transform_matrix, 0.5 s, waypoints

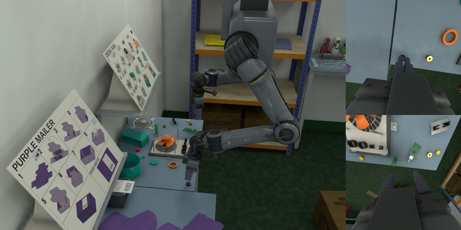R 225 -156 136, 0 0 -100, 32 -95 0, 54. L 225 259 49, 21 0 -98, 1 -100 0, 8. Base. Camera 101 1527 1134, 13 -85 -51, -99 -15 0
right matrix: 0.949 0.316 -0.001 0.225 0.316 -0.949 -0.001 -0.156 -0.002 0.000 -1.000 0.136; gripper: 0.054
left matrix: 0.979 0.007 0.206 0.225 0.008 -1.000 -0.002 0.259 0.206 0.004 -0.979 0.049; gripper: 0.008
base: 0.000 0.000 0.000

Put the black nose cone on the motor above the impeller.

right matrix: 0.949 0.316 -0.001 0.226 0.316 -0.949 -0.001 -0.156 -0.001 0.001 -1.000 0.136
left matrix: 0.978 0.008 0.206 0.224 0.008 -1.000 0.000 0.259 0.206 0.002 -0.978 0.034; gripper: 0.009
